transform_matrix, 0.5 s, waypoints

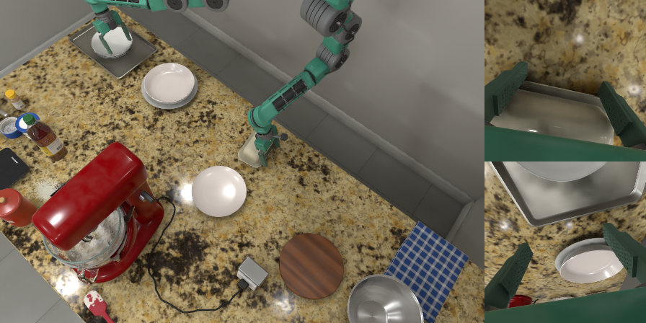R 207 -606 142, 3 32 -95, -100 8 0, 104. L 205 257 22, -2 34 -94, 100 7 0, 104. Base. Camera 939 534 1439, -39 -23 -89, -58 82 5
right matrix: -0.077 -0.997 0.031 0.207 -0.943 0.083 0.323 -0.606 -0.324 -0.004 -0.946 0.142; gripper: 0.104
left matrix: -0.066 0.998 -0.023 0.205 0.939 0.070 0.338 0.257 0.338 0.001 -0.941 0.022; gripper: 0.104
base: 0.000 0.000 0.000

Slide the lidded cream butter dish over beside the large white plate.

right matrix: -0.077 -0.997 0.032 0.207 -0.943 0.083 0.323 -0.606 -0.324 -0.005 -0.946 0.142
left matrix: -0.005 1.000 -0.005 0.215 0.950 0.007 0.312 0.121 0.312 -0.003 -0.950 0.021
